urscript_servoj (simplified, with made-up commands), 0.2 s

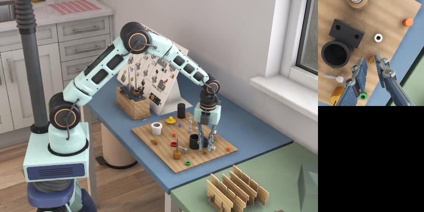R joints -7 41 0 91 0 48 -56, 573 69 42, 1 1 -100, 89 -45 0, 20. Torso joints 409. Base. Camera 188 -1323 1001, 12 87 -48, 99 -13 1
servoj([-0.1205, 0.7127, 0.0058, 1.5883, 0.0024, 0.8329, -0.9779])
rq_move(218)
set_torso([0.409])
set_base([0.000, 0.000, 0.0000])

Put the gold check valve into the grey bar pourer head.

servoj([-0.1198, 0.7247, 0.0067, 1.5929, 0.0017, 0.8150, -0.9774])
